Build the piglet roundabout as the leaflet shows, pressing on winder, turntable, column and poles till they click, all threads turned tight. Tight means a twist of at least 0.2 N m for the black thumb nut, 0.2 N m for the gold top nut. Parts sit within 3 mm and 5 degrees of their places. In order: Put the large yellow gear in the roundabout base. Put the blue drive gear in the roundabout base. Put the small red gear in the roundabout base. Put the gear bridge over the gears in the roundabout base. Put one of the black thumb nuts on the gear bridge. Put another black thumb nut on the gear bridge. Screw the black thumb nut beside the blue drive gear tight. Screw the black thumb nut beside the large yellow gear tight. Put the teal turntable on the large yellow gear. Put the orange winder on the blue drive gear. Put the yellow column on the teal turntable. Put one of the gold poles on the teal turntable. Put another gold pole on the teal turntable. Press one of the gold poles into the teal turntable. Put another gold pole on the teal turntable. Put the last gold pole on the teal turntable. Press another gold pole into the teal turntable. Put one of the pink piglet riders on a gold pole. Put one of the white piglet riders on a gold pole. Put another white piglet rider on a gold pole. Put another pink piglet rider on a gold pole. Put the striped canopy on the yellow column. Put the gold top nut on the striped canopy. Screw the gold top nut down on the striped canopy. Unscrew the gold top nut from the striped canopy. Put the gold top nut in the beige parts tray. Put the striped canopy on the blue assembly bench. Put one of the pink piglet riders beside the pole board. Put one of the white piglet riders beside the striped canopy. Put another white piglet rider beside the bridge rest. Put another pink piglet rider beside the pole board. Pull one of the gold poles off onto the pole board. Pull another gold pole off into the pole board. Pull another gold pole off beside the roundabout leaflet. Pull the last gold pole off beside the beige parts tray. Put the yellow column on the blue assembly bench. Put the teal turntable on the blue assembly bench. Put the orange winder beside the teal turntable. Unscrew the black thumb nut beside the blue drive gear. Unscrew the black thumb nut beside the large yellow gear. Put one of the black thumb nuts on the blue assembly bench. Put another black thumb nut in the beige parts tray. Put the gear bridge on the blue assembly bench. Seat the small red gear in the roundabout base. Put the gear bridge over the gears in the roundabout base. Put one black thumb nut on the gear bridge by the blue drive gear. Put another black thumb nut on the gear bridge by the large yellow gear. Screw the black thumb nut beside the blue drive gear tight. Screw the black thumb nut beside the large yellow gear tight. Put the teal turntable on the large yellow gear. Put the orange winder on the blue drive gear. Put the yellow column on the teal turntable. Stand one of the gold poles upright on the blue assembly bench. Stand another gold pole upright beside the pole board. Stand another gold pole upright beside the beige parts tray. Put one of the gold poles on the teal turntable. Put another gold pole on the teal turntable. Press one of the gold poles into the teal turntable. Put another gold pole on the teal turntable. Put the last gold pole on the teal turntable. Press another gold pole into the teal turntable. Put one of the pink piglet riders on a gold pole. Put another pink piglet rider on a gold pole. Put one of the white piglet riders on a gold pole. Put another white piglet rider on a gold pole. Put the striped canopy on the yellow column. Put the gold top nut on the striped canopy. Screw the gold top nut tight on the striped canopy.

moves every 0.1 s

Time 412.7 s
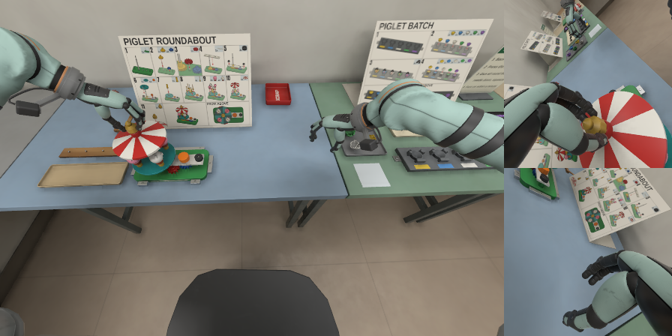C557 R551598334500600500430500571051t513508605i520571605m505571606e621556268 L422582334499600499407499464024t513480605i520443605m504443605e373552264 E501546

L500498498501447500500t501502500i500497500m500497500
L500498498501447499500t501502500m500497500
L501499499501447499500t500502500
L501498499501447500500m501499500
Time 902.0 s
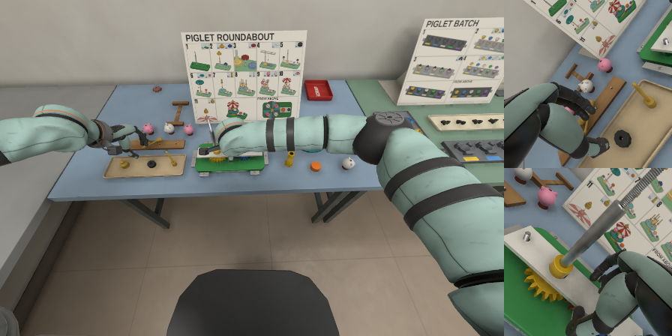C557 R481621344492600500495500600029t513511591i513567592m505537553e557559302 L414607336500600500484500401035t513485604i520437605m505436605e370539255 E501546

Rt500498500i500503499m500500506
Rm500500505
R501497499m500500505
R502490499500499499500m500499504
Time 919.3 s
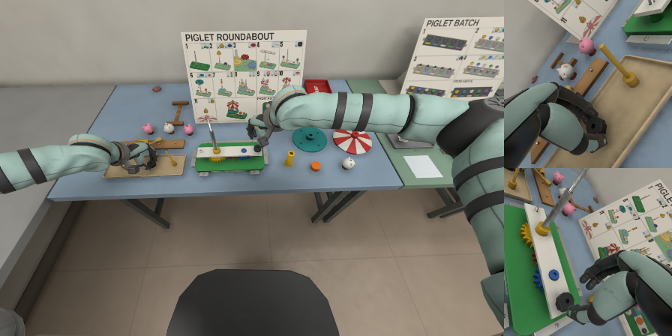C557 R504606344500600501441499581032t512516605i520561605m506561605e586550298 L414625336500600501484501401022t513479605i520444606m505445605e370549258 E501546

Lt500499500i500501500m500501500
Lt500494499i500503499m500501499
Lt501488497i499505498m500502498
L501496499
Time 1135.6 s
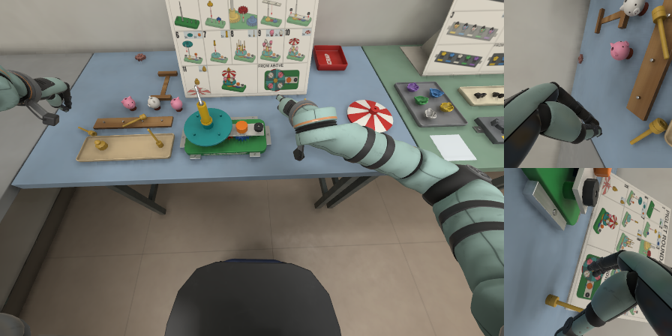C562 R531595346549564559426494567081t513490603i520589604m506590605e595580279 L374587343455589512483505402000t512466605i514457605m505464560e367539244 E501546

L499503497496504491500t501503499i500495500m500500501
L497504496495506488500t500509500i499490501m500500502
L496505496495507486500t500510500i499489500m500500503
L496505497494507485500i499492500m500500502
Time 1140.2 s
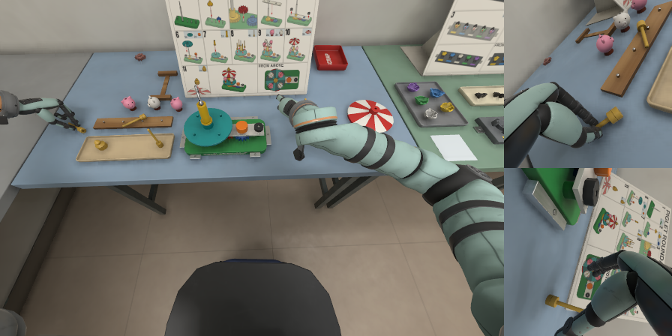C562 R531595346549564559426494567081t513490603i520589604m506590605e595579279 L362606343516598493462500407000t512469604i514455606m505464557e375559260 E501546

L492497494500484501500
L496497492501483501500
L497498492501483501500
L499498492500483500500
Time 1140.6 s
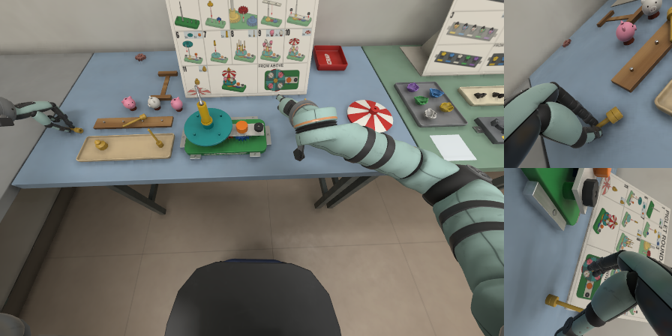C562 R531595346549564559426494567081t513490603i520589604m506590605e595580279 L360606341516599497487500401000t512468604i514455606m505463556e370555251 E501546

L500498492500483500500e493483484
L499498491500483500500
L499497491500483500500
L499497491500483500500
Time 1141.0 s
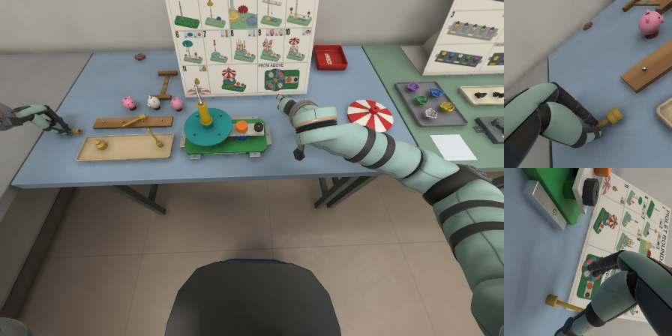C562 R531595346549564559426494567081t513490603i520589604m506590605e595579279 L359606338516599502514499401000t512468604i514455606m505463556e367546244 E501546

L499498491500483500500
L499498491501483500500
L499497491500483500500
L499497492500484500500
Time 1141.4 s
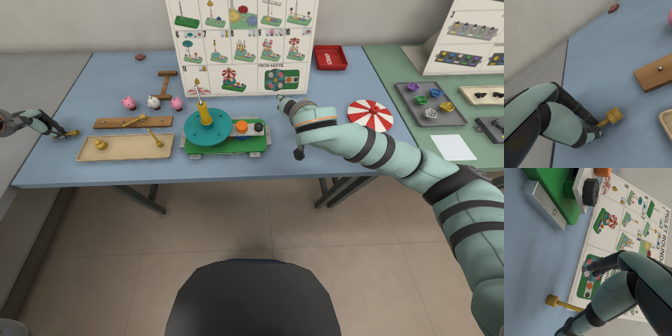C562 R531595346549564559426494567081t513490603i520589604m506590605e595579279 L358606334516599506539499408000t512468604i514455606m505463556e367538240 E501546

L499499494500488500500
L500500495500492500500
hold
L501499498
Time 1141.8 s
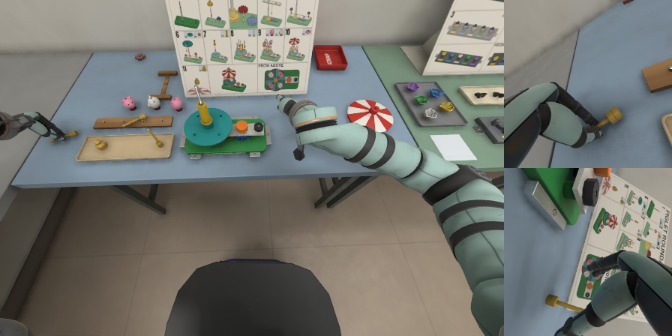C562 R531595346549564559426494567081t513490603i520589604m506590605e595579279 L358606333515599508548500412000t512468604i514455606m505463556e367536239 E501546

hold
L501498499
Lt501496499i501505498
Lt500499500i500502500
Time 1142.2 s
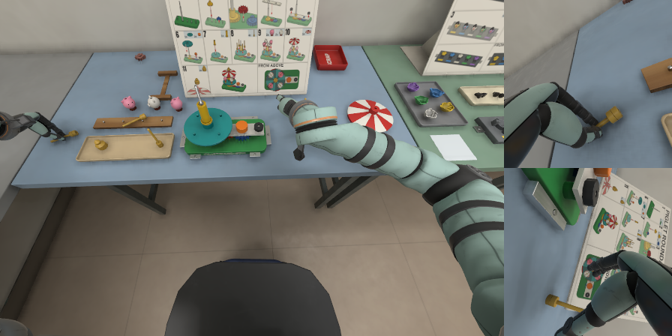C562 R531595346549564559426494567081t513490603i520589604m506590605e595579279 L358606333515599508548500412000t513469604i514455606m505463556e367536239 E501546

Lt500501500i500499500
Lt500501500i500499500
Lt500502500i500498500
Lt500502500i499497500
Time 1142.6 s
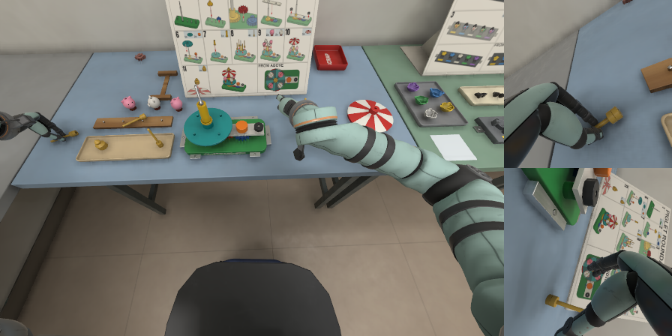C562 R531595346549564559426494567081t513490603i520589604m506590605e595579279 L358606333515599508548499412000t512471604i514453606m505463556e367536239 E501546

Lt500505500i499493500m500500501
Lt500511500i499488500m500501503
Lt500509500m500501504
Lt501505500i500494499m500501504
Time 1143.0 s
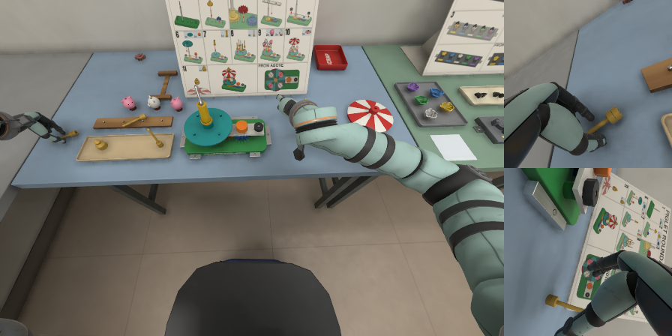C562 R531595346549564559426494567081t513490603i520589604m506590605e595579279 L358606333515599508548499412014t512480605i513442606m506464559e367536239 E501546

hold
Lm500500502
Lm500500502
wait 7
L501497499501500498500
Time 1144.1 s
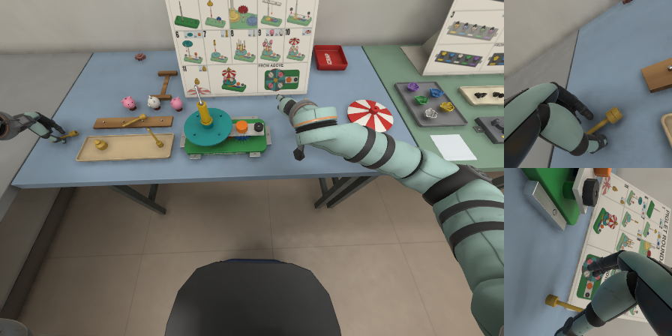C562 R531595346549564559426494567081t513490603i520589604m506590605e595579279 L358606333515599508548499412015t513480605i513441605m506464562e367536239 E501546

L502495499503500494500
L503495499505501490500
L503497499507502487500
L503498499507502486500
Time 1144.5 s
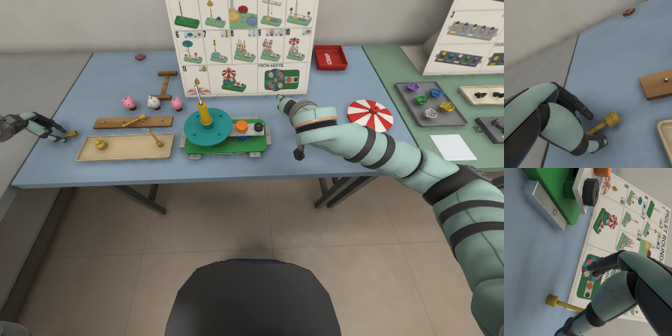C562 R531595346549564559426494567081t513490603i520589604m506590605e595579279 L359605333529595514546499411015t513480605i513441605m506464562e366536238 E501546

L503499499507502486500
L503499500508502485500
L503499500508502485500
L504499500508502485500e498535494
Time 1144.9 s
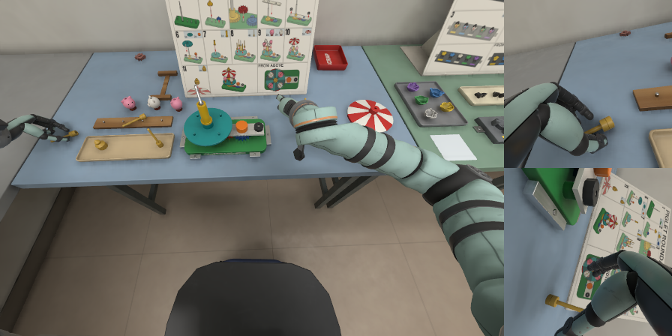C562 R531595346549564559426494567081t513490603i520589604m506590605e595579279 L360606334549584522544498410015t513480605i513441605m506464562e365543236 E501546

L504499499508502485500e500539493
L503499499508502485500e503540495
L503499499508502485500e505539499
L504500499507502486500e507538501
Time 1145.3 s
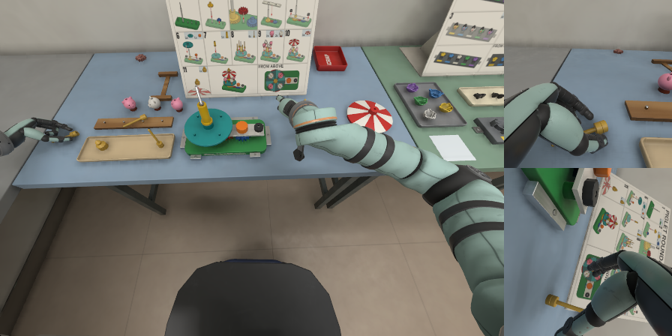C562 R531595346549564559426494567081t513490603i520589604m506590605e595580279 L362606335568568530540499409015t513480605i513441605m506464562e366560233 E501546

L504499500506501488500e508533503
L503499500504501493500e506520504
hold
hold
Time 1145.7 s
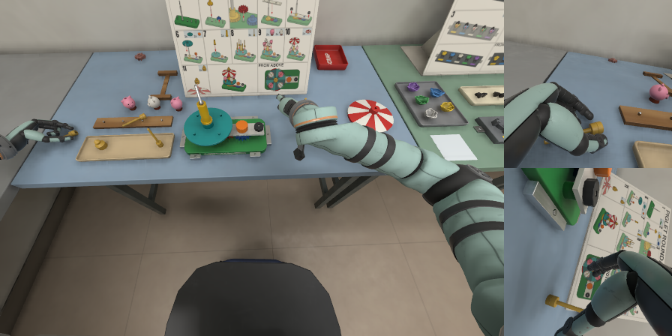C562 R531595346549564559426494567081t513490603i520589604m506590605e595579279 L363605335575557532539500408015t513480605i513441605m506464562e368568233 E501546

hold
L501500499
L502501499e503507503
L502502499e504509503
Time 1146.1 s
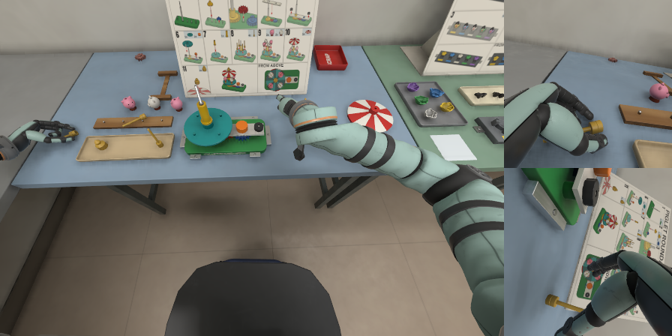C562 R531595346549564559426494567081t513490603i520589604m506590605e595580279 L363606335575558532539500408015t513480605i513441605m506464562e369570233 E501546

L502501499e503507503
L502500500e502505503
hold
hold
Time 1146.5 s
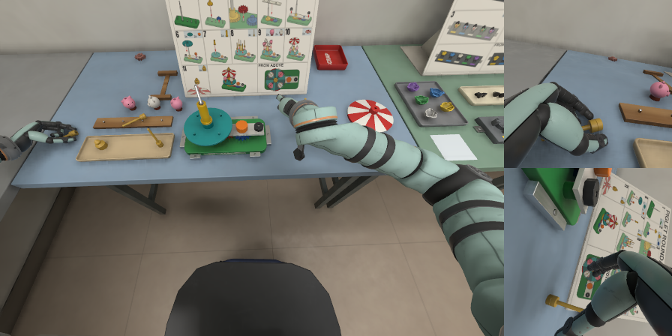C562 R531595346549564559426494567081t513490603i520589604m506590605e595579279 L364607335575558532539500408015t513480605i513441605m506464562e369571233 E501546

Lt499500500
hold
L501497498
Le502503502
hold
